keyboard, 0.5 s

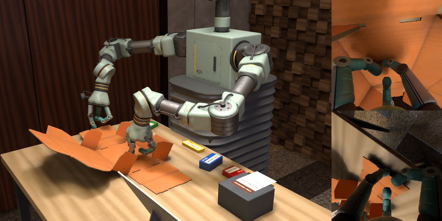R -311 621 1539, -18 93 -33, 79 34 51, 9, tips 0 0 147, 17 9 108, -16 10 108. L -122 641 1282, -21 96 15, -47 4 -88, 12, tips 0 -4 144, 16 -9 108, -17 -9 108. Base. Camera 657, 0 34 94, 100 1 0

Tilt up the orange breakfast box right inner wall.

R> r2 s1 thumb 0 1 -1 L> z11 thumb 0 6 2
